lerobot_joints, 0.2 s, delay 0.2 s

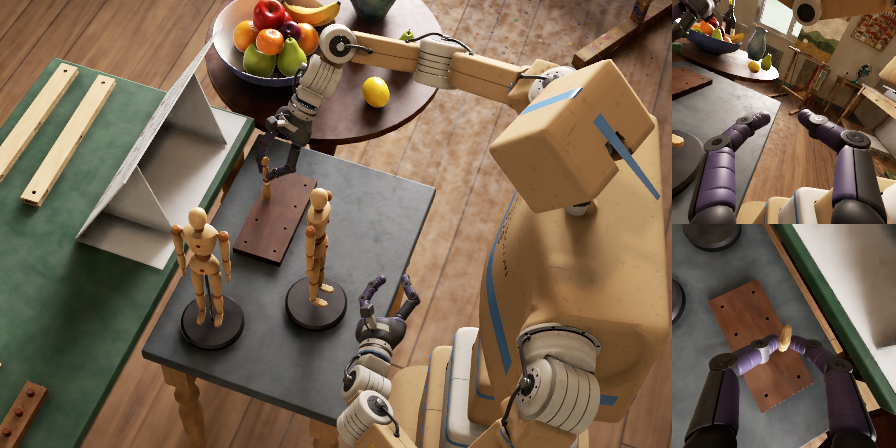R joints 58 38 -37 60 -73 -14 131, 560 -304 850, 39 43 -82, 75 -66 1, 7, tips 0 -12 145, 0 12 146. L joints 27 27 -56 98 -39 18 142, 277 -57 887, -9 -99 -8, -91 5 41, 29, tips 0 23 146, 0 -23 147. Torso joints 476. Base. Camera 292 918 2464, 6 -57 -82, -99 -14 3
{"right_j1.pos": 58.2, "right_j2.pos": 37.9, "right_j3.pos": -37.2, "right_j4.pos": 59.5, "right_j5.pos": -72.9, "right_j6.pos": -14.0, "right_j7.pos": 131.5, "right_grip.pos": 6, "right_thumb_x.pos": 0.0, "right_thumb_y.pos": -12.2, "right_thumb_z.pos": 145.2, "right_index_x.pos": 0.0, "right_index_y.pos": 11.7, "right_index_z.pos": 146.4, "left_j1.pos": 27.1, "left_j2.pos": 26.9, "left_j3.pos": -55.8, "left_j4.pos": 98.3, "left_j5.pos": -39.5, "left_j6.pos": 18.5, "left_j7.pos": 142.1, "left_grip.pos": 23, "left_thumb_x.pos": 0.0, "left_thumb_y.pos": 23.5, "left_thumb_z.pos": 145.9, "left_index_x.pos": 0.0, "left_index_y.pos": -22.6, "left_index_z.pos": 146.6, "t1.pos": 475.5, "forward.pos": 0.0, "left.pos": 0.0, "turn_left.pos": 0.0}

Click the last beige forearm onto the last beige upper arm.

{"right_j1.pos": 57.3, "right_j2.pos": 37.7, "right_j3.pos": -37.3, "right_j4.pos": 59.0, "right_j5.pos": -71.6, "right_j6.pos": -13.9, "right_j7.pos": 130.5, "right_grip.pos": 0, "right_thumb_x.pos": 0.0, "right_thumb_y.pos": 11.0, "right_thumb_z.pos": 132.3, "right_index_x.pos": 0.0, "right_index_y.pos": -23.5, "right_index_z.pos": 123.8, "left_j1.pos": 27.2, "left_j2.pos": 26.9, "left_j3.pos": -55.8, "left_j4.pos": 98.2, "left_j5.pos": -39.5, "left_j6.pos": 18.5, "left_j7.pos": 142.1, "left_grip.pos": 24, "left_thumb_x.pos": 0.0, "left_thumb_y.pos": 23.4, "left_thumb_z.pos": 145.9, "left_index_x.pos": 0.0, "left_index_y.pos": -23.4, "left_index_z.pos": 146.6, "t1.pos": 475.5, "forward.pos": 0.1, "left.pos": 0.0, "turn_left.pos": 0.0}
